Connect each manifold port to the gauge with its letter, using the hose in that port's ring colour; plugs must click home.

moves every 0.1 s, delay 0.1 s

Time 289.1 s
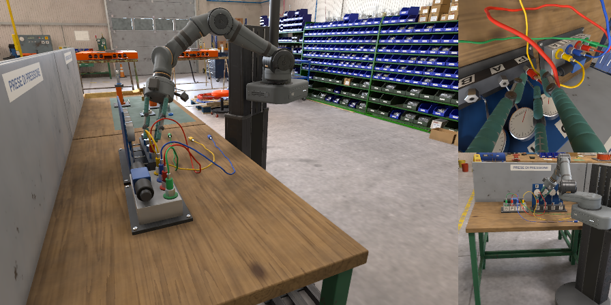C521 R438577482492583445583474450036e492487538

R508484514515495503500
R511485517517494503500
R513488520518494503500
R515492523518494503500
R516496525519494503500
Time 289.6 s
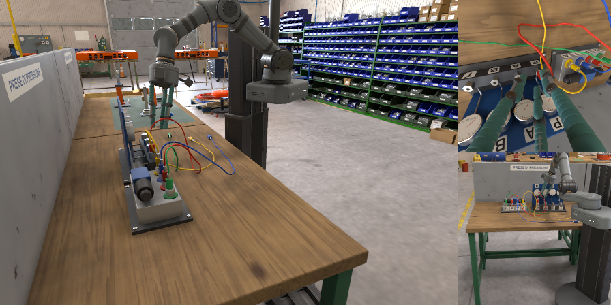C521 R443569491491595469588494454036e499477536

R517499528519494504500
R518502529519494504500
R519504532519494503500
R518506532519495503500
R517508532519495503500
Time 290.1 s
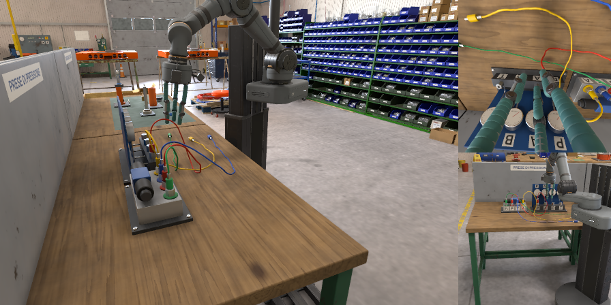C521 R452570507485599501592514465036e509472533

R516509532519494503500
R516509532519494503500
R516511532519494503500
R516513532519494503500
R516515531519494504500
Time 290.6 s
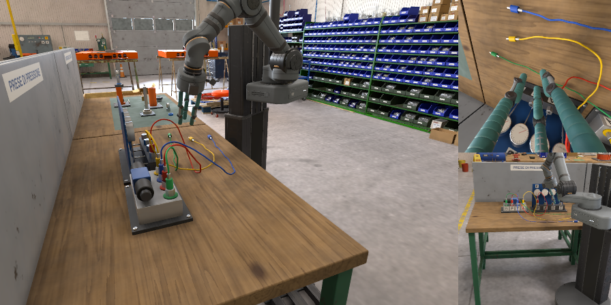C521 R460575524477592531594529482036e516472529

R515516530519495504500
R514519529519495504500
R513522527519494503500
R512525525519494503500e504533483
R511528521518494504500e503539481
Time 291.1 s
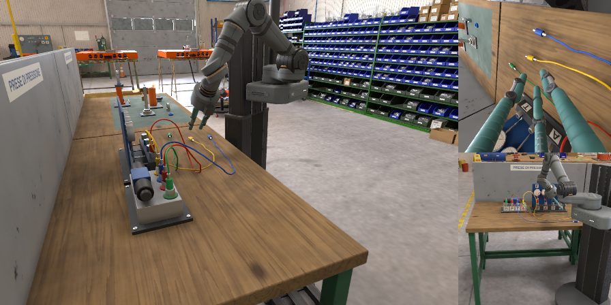C521 R467584540466576556592538503036e520480522

R509528515516495504500
R506526509514496503500
R503520504510497501500
R502513502505498500500
R501506501502499500500
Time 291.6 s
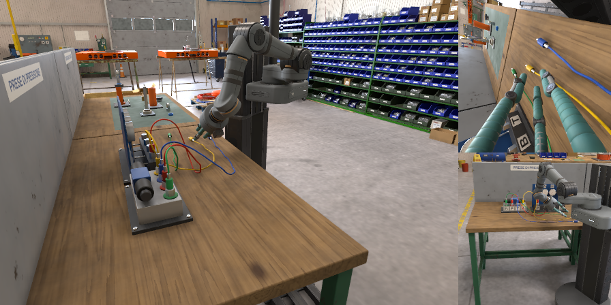C521 R470597545458558570589540520036e519500512

hold
hold
hold
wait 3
R495501506500500500488
R491502512
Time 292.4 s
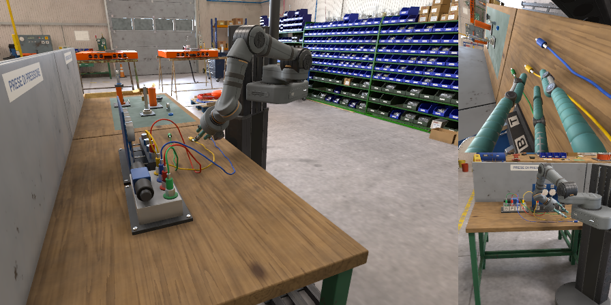C521 R470598546458558570589540521036e519502511

R487504518500501501500
R485506521
R486508519
R488508515
R492509510
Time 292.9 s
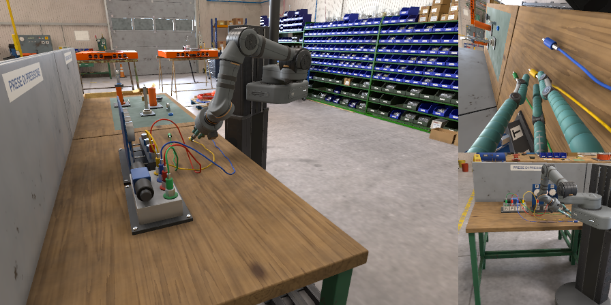C521 R463600555458557570589541520024e513504516

R496510506499501500500
R498509502
R499506500
R500503500
hold
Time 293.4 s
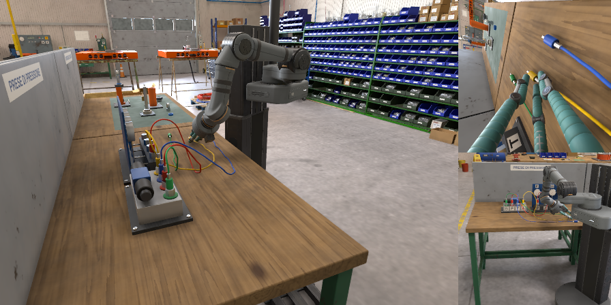C521 R461605558459558571589541519024e509507518

hold
R500502500500499500490
R500501500500499500490
R500501500500500500490
R500500500500500500491
